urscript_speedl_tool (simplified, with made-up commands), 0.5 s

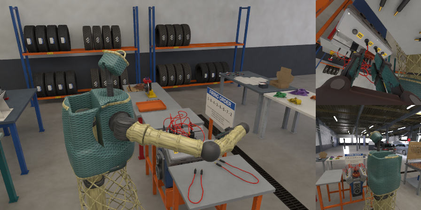R 479 914 1597, -54 64 55, -68 5 -73, 28. Base. Camera 1128, 0 37 93, 100 1 0

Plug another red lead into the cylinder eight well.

speedl(in_tool([0.205, 0.001, 0.056, -0.03, -0.40, 0.08]), a=5)
rq_move(191)
set_base([0.000, 0.000, 0.000])
